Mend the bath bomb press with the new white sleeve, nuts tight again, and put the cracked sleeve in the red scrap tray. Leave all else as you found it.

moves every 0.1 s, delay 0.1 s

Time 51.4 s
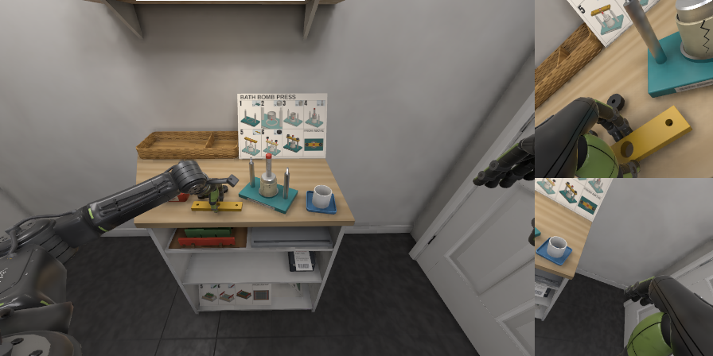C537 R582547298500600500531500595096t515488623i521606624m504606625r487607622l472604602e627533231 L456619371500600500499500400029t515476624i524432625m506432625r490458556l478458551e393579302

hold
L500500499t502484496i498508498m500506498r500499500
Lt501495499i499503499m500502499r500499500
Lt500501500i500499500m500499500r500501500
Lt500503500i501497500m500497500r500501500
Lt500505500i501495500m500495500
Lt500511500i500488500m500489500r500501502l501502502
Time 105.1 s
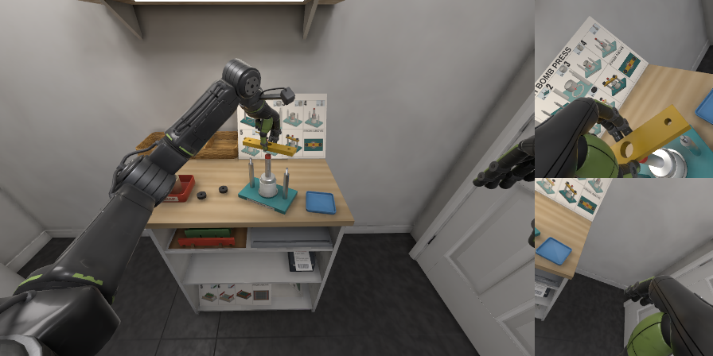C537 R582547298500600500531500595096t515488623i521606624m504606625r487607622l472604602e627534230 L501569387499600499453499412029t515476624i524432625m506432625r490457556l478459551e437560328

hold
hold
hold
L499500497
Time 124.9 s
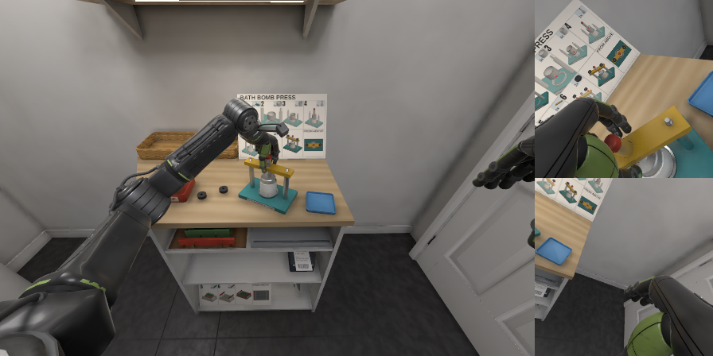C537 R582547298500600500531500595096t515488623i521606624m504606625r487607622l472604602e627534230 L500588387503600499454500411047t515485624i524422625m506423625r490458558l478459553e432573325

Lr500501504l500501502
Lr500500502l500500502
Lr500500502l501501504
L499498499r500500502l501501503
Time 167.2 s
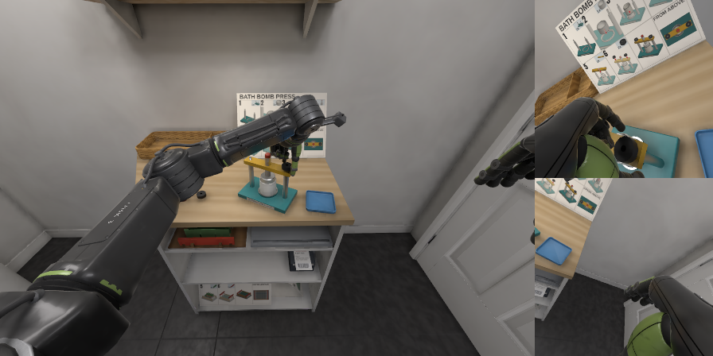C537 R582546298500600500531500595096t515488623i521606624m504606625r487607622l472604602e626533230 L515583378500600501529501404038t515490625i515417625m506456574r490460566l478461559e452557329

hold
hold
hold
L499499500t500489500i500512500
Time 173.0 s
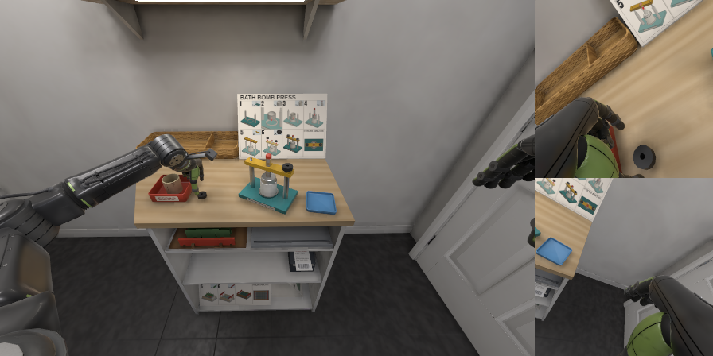C537 R582547298500600500531500595096t515488623i521606624m504606625r487607622l472604602e627534230 L438608386500600500507500400043t515493624i515413626m506456574r490460566l479461560e390567303

hold
hold
L501498499
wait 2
L500500499t500499500i500499500
L501509498t500495500i500503500
L501519498
L501523498t500496500
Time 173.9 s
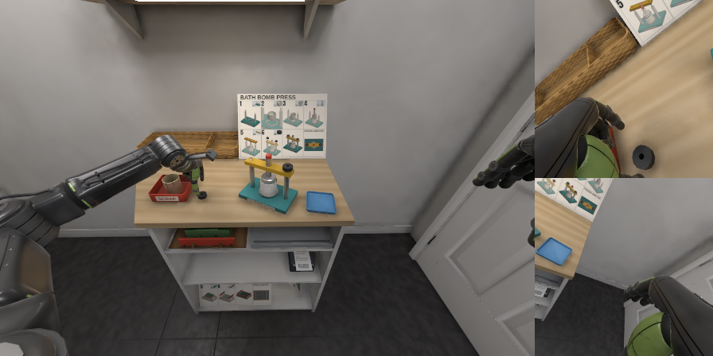C537 R582547298500600500531500595096t515488623i521606624m504606625r487607622l472604602e627534230 L439610386500600500507500400042t515492624i515414626m506456574r490460566l479461560e390567303

L501520498t500497500i500504500
L501511498t500501500i500499500
L500503499t500495500i500505500m500500499l500500499
Lt500499500i500502500m499500500l500499500
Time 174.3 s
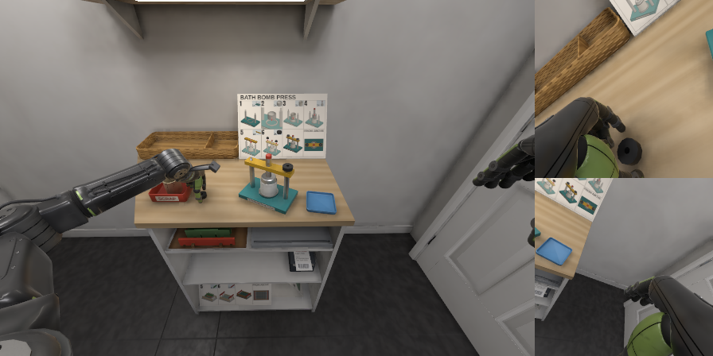C537 R582547298500600500531500595096t515488623i521606624m504606625r487607622l472604602e627534230 L439618385500600500507500400036t515488624i515418626m506456574r490460566l479461560e390570302

Lt500494499i500507499m500500499r500500499l500500499
Lt500496500m500500501r499500500l500500501
L500499498t500489500i500512500
Lt500490500i500511500r500500501
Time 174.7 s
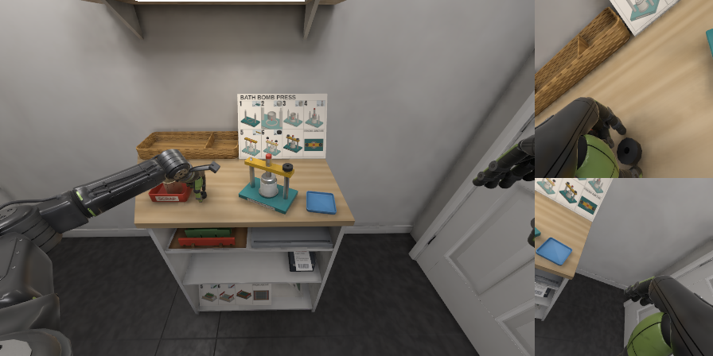C537 R582547298500600500531500595096t515488623i521606624m504606625r487607622l472604602e627534230 L439618385500600500507500400028t515483624i515424625m506456574r490460565l478461559e390570302

L500499498t500490500i501512500
L500499498t499500500i500501500
Lt500496499i501506498m500500499r500500499l501500499
Lt501490497i502512496m500500497r500500497l501500497
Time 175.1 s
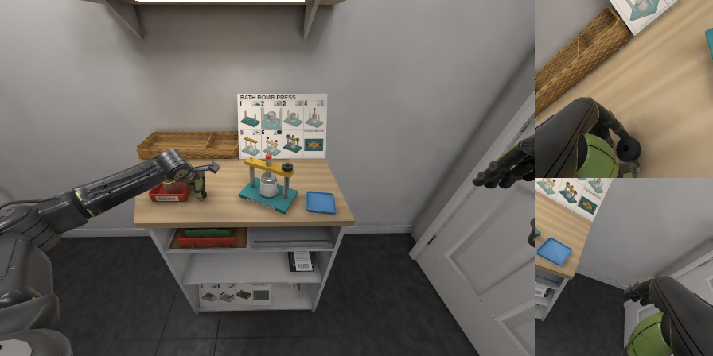C537 R582547298500600500531500595096t515488623i521606624m504606625r487607622l472604602e627534230 L439618385500600500507500400017t515476625i515431626m506457574r490460566l478461560e390570302

Lt502485496i502515496
L501499499m500500497r500500497l501500497
Lt501485496i501514496m500500497r500500497l501500497
Li502515496m500500497r500500497
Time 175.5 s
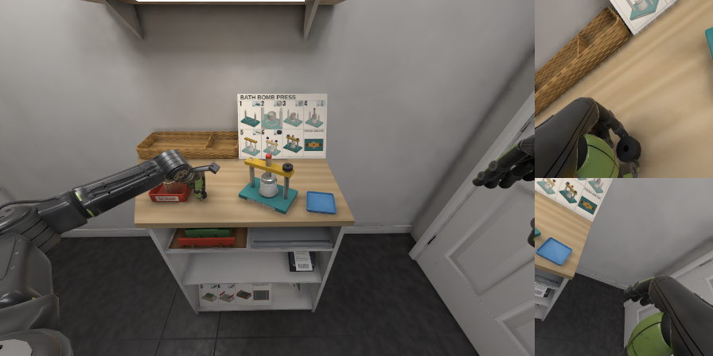C537 R582547298500600500531500595096t515488623i521606624m504606625r487607622l472604602e627534230 L439618385500600500507500400016t515475624i516433625m506456571r490460563l479461557e390570302

L500497499i502515496m500500497r500500497l500500498
L500490500m500500497r500500497l500500498
L502480501500499500500
L511471502500498500500m500500497r500499498l500499498
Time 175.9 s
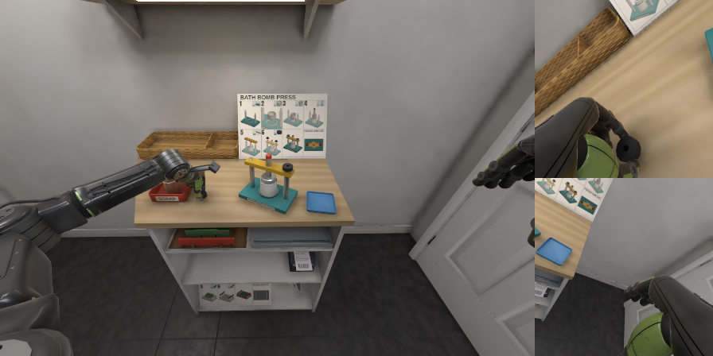C537 R582547298500600500531500595096t515488623i521606624m504606625r487607622l472604602e627534230 L439617385500600500507500400016t515475624i515433625m506456567r490460559l479461554e390570302

L521466504500497500500
L531463506500496500500e523493523
L537463508500496500500m500499498r499499499l500499499e529490527
L538464507500496500500
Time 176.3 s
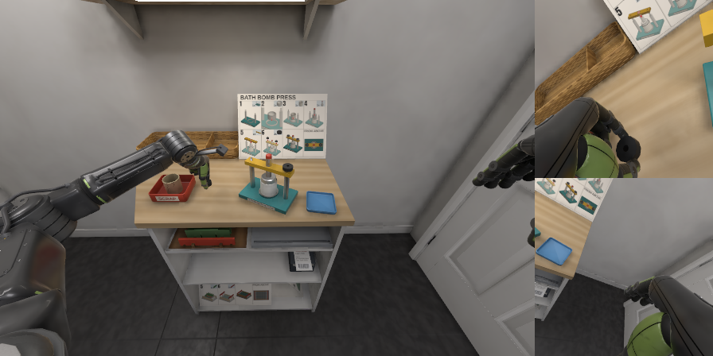C537 R582547298500600500531500595096t515488623i521606624m504606625r487607622l472604602e628534230 L447604387500600500511500401016t515475624i515433625m506456564r491460558l479460552e396568308

L538464505500496500500
L538464505500496500500r500499499l500499499
L539464506500496500500
L539465507500496501500
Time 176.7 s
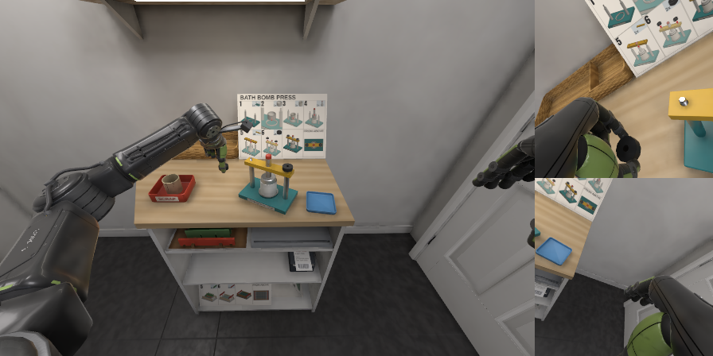C537 R582547298500600500531500595096t515488623i521606624m504606625r487607622l472604602e627534230 L464589390501600500517500401016t515475624i515433625m506455563r490459557l478459551e410563319

L538467507500496501500
L537472506500495500500
L533480505501496500500
L520496503501497500500
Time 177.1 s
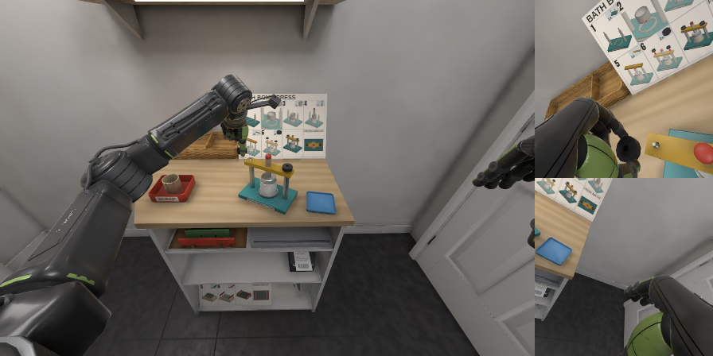C537 R582547298500600500531500595096t515488623i521606624m504606625r487607622l472604602e627534230 L480575393500600499523499403016t515475624i515433625m506455563r490458556l478458551e429556326

L505510501
L498510500
L498504500
hold
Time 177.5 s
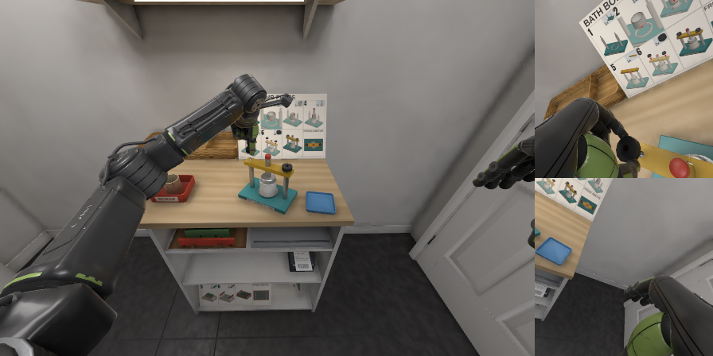C537 R582547298500600500531500595096t515488623i521606624m504606625r487607622l472604602e627534230 L485577394500600500526500403016t515475624i515433625m506455563r490458556l478458551e434556327

hold
L499502499501500501500
L499506499502500502500
L499508499
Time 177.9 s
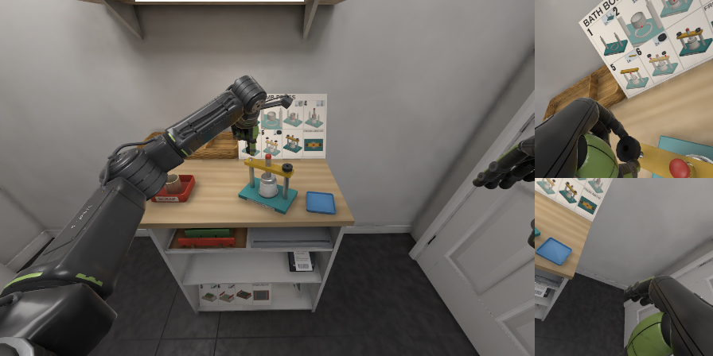C537 R582547298500600500531500595096t515488623i521606624m504606625r487607622l472604602e627534230 L485577395499600501526501403016t515475624i515433625m506455563r490458556l478458551e433556328

L498508499
L499507499
L500504499
L500501500
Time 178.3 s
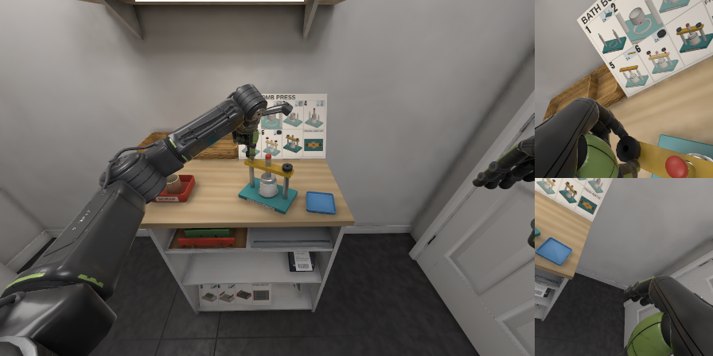C537 R582547298500600500531500595096t515488623i521606624m504606625r487607622l472604602e627534230 L485581395498600502526502403016t515475624i515433625m506455563r490458556l478458551e433558327

L499500501
L500500500
L501500499
L500500497e499498500
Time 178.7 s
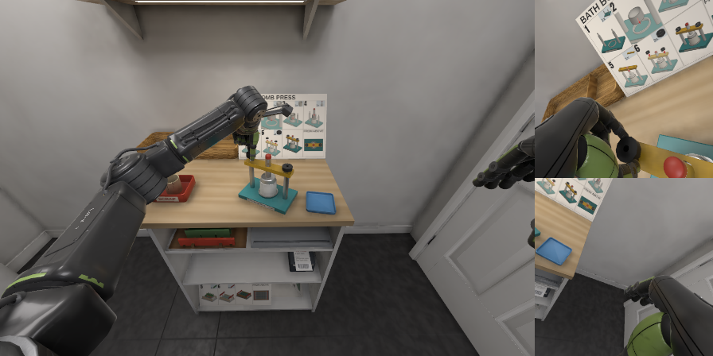C537 R582547298500600500531500595096t515488623i521606624m504606625r487607622l472604602e627534230 L485582395498600502526502403016t515476624i515433625m506455563r490458556l478458551e433559328

L499500496e498497500
L498499497
L497499498500500500500
L497499499
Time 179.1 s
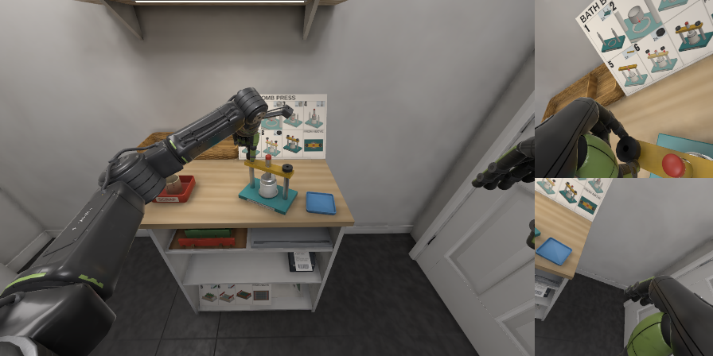C537 R582548298500600500531500595096t515488623i521606624m504606625r487607622l472604602e627534230 L485583394498600502526502403016t515475624i515433625m506455563r490458556l478458551e432559327

L498499501
L500499501
L501499500
L500499499
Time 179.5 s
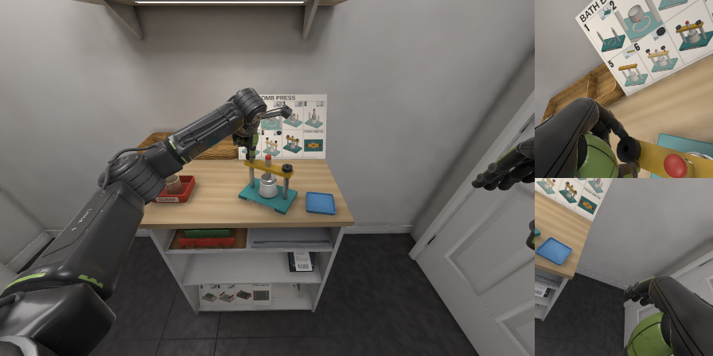C537 R582548298500600500531500595096t515488623i521606624m504606625r487607622l472604602e627534230 L485583395498600502526502403016t515476624i515433625m506455563r490458556l478458551e432559327

hold
hold
hold
hold
